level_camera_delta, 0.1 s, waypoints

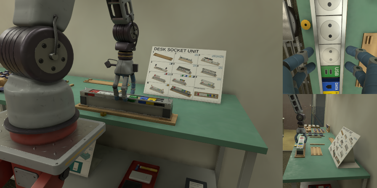R -60 240 739, 0 100 0, 29 0 96, 63, tips 18 -40 146, 18 40 146, -18 40 146, -18 -40 146. Base. Camera 322, 1 30 95, 100 -4 0

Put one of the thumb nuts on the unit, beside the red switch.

R500486500500500500501t500500500i500500500m500500500r500499500
